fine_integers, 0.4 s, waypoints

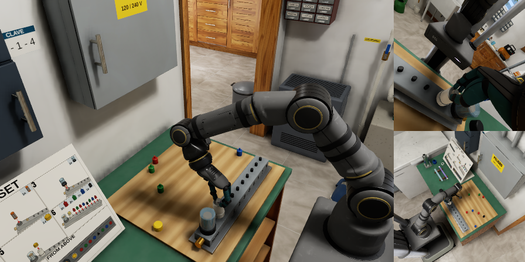R 401 118 939, -1 0 -100, -99 13 1, 14, tips 13 28 104, 18 53 106, 3 55 105. Base. Camera 113 639 1579, 47 -68 -57, -83 -55 -2
40093,11803,93943,20636,-23617,-35,1377,1300,2764,10423,1821,5263,10550,338,5538,10513,0,0,0

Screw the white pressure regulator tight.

39945,11786,93815,17553,-26056,-52,0,1312,3224,10249,1761,4623,10381,338,5325,10446,11,-12,4
